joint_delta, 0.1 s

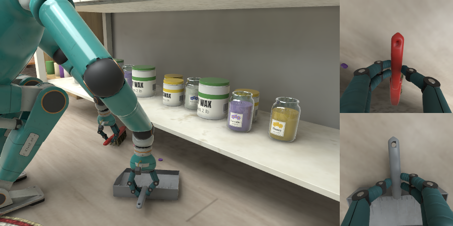R joints 34 61 -33 88 45 -53 -99, 351 -415 60, -5 -4 -100, -65 76 1, 16, tips 0 -18 145, 12 16 146, -12 16 147. L joints 92 24 -91 68 38 -63 32, 505 35 72, 20 11 -97, -56 83 -2, 16, tips 0 17 145, 12 -17 146, -12 -17 147. Torso joints 24. Camera -159 -1048 628, 67 67 -32, 71 -71 2

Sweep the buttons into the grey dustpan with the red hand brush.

R499501501502500500501485t500518493i500487494m500487494 L517498451516461525428485t500484492i500514495m500513494
